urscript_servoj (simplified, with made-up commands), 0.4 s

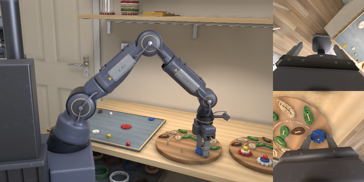R joints 96 28 -6 84 9 49 -14, -22 -679 38, 0 0 -100, -100 3 0, 54. L joints -31 20 -7 88 -16 81 28, 431 111 291, 0 0 -100, 0 -100 0, 110. Torso joints 492. Base. Camera -940 -178 582, 93 -22 -28, -23 -97 2
right: servoj([1.6828, 0.4936, -0.1078, 1.4623, 0.1598, 0.8485, -0.2486])
right: rq_move(130)
left: servoj([-0.5331, 0.3417, -0.1167, 1.5367, -0.2825, 1.4193, 0.4850])
left: rq_move(0)
set_torso([0.492])
set_base([0.000, 0.000, 0.0000])

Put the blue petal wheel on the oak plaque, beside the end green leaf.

right: servoj([1.6784, 0.5005, -0.1097, 1.4599, 0.1575, 0.8427, -0.2439])
right: rq_move(96)
left: servoj([-0.5340, 0.3423, -0.1164, 1.5361, -0.2827, 1.4198, 0.4861])
set_base([0.000, 0.000, 0.0002])
